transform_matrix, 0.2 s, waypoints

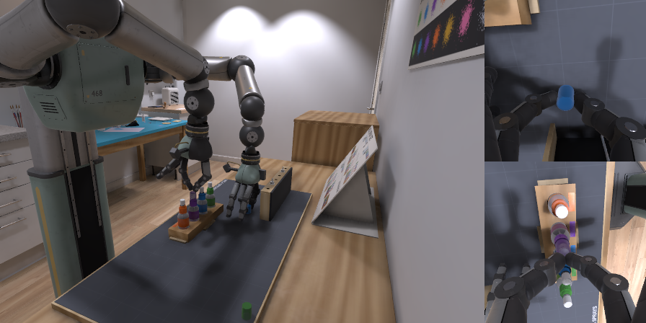R 418 -18 147, -12 1 -99, -99 1 12, 0, tips 0 -9 145, 23 99 132, 0 7 147, -23 102 130. L 529 131 39, 0 -5 -100, 17 98 -5, 13, tips 0 17 145, 23 -78 145, 0 -14 146, -23 -81 144. Base. Camera 815 -634 440, -36 89 -29, 92 38 2
right matrix: -0.009 -0.992 -0.122 0.418 -1.000 0.008 0.013 -0.018 -0.012 0.122 -0.992 0.147; gripper: 0.000; thumb: 0.000 -0.009 0.145; index: 0.023 0.099 0.132; middle: 0.000 0.007 0.147; ring: -0.023 0.102 0.130
left matrix: -0.986 0.165 -0.001 0.529 0.165 0.985 -0.053 0.131 -0.008 -0.052 -0.999 0.039; gripper: 0.013; thumb: 0.000 0.017 0.145; index: 0.023 -0.078 0.145; middle: 0.000 -0.014 0.146; ring: -0.023 -0.081 0.144
base: 0.000 0.000 0.000

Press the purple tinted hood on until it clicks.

right matrix: -0.010 -0.993 -0.121 0.417 -1.000 0.008 0.013 -0.018 -0.012 0.121 -0.993 0.143; thumb: 0.000 0.006 0.138; index: 0.023 0.098 0.132; middle: 0.000 -0.016 0.135; ring: -0.023 0.099 0.133
left gripper: 0.000; thumb: 0.000 0.010 0.142; index: 0.023 -0.078 0.146; middle: 0.000 -0.002 0.142; ring: -0.023 -0.078 0.145
